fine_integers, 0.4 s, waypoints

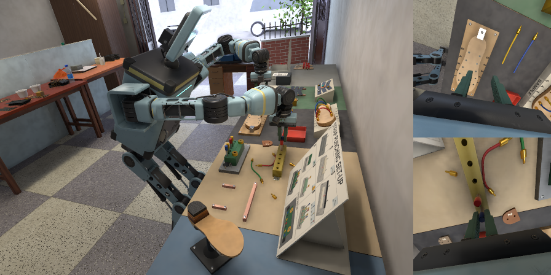R 631 8 858, 0 1 -100, -100 1 0, 12. L 474 348 953, 0 1 -100, 99 13 0, 43. Base. Camera 732 -1025 1443, -37 80 -47, 93 36 -12
63117,780,85804,-22065,22250,138,1243,47441,34827,95282,-20741,-23577,-114,4281,0,0,0

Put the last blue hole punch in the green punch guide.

62614,709,89189,-22067,22247,136,945,47439,34827,95283,-20769,-23569,-138,4281,-2,2,0
